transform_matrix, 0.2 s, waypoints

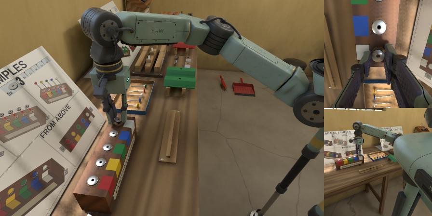R 737 273 109, -1 0 -100, 95 32 -1, 22. Base. Camera 438 604 479, 34 -71 -62, -90 -44 1
matrix: -0.316 0.949 -0.011 0.737 0.949 0.317 0.001 0.273 0.004 -0.010 -1.000 0.109; gripper: 0.022
base: 0.000 0.000 0.000

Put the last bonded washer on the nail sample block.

matrix: -0.324 0.946 0.000 0.738 0.946 0.324 -0.003 0.274 -0.003 -0.001 -1.000 0.107; gripper: 0.019
